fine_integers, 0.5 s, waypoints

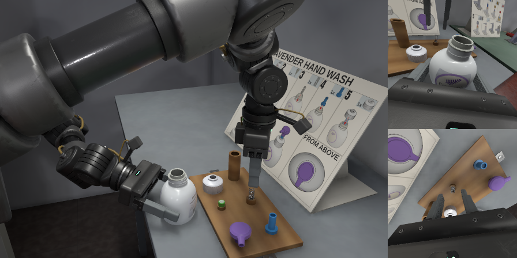R 585 -198 85, 0 0 -100, -73 -69 0, 42. L 439 -135 38, 63 -73 -26, -76 -65 0, 91. Base. Camera 145 -658 500, 48 76 -44, 85 -53 -1
58535,-19762,8512,28828,-12425,-25,4172,43893,-13530,3797,19563,-9013,15013,9133,0,0,0

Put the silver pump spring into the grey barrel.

58366,-19655,6912,28931,-12255,50,2272,43880,-13587,3700,19576,-9010,14989,8181,-5,0,8
